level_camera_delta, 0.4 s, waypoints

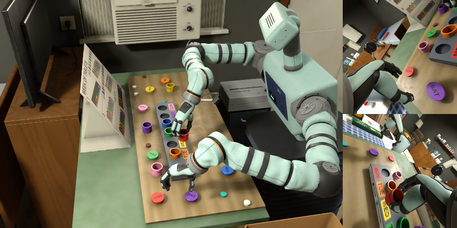R 37 769 978, 1 100 2, -73 2 -69, 31, tips 13 18 104, 17 62 105, 3 61 105. L 17 775 721, 0 100 0, 98 0 -18, 55, tips 13 -5 105, 18 -73 106, 3 -73 105. Base. Camera 871, -1 57 82, 100 1 0

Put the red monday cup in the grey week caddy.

R483507407498498501485t501519495i500487497m500493498 L500500500500500500501t500501500i500499500m500500500
